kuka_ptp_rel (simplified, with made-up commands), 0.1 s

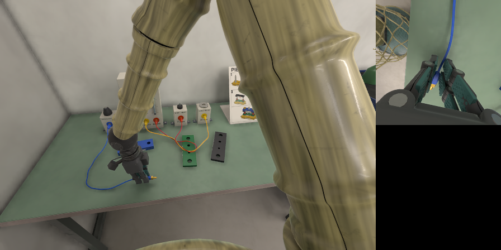R joints 142 -12 40 119 -38 -32 164, 510 124 49, 0 -7 -100, 100 -2 0, 14. Torso joints 666. Base. Camera 134 -11 622, 76 -10 -64, -14 -99 0

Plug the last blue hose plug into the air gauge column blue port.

PTP_REL {A1 0.55, A2 1.11, A3 0.28, A4 0.22, A5 -1.37, A6 0.96, A7 -2.63}
GRIP(0.0)
